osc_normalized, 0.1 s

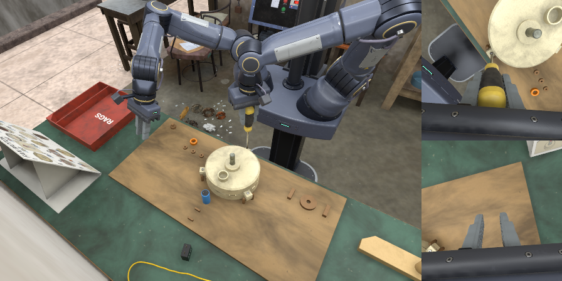R 570 -289 1046, 34 -6 -94, -17 -99 0, 24. L 361 -9 1073, 0 0 -100, 77 -64 0, 29. Base. Camera 917 270 1673, -52 -41 -75, -56 83 -7

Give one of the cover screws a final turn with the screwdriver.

[0.000, 0.000, 0.000, 0.000, 0.000, 0.000, 0.57, 0.004, 0.000, -0.016, 0.001, 0.002, -0.055, 1.00, 0.000, 0.000, 0.000]
